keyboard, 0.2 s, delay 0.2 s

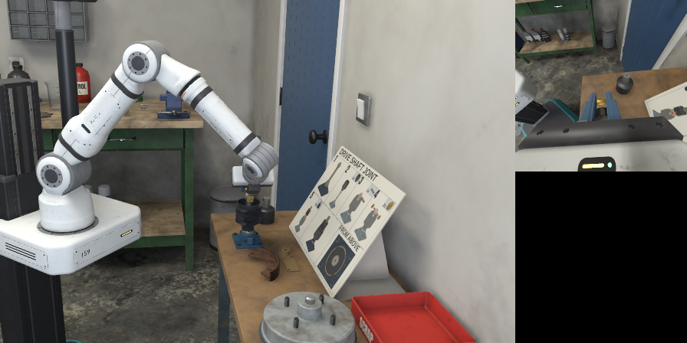R -10 493 1387, -15 61 78, 98 0 18, 16. Camera 648, 1 30 95, 100 -4 0

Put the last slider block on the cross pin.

> d1 s4 x16
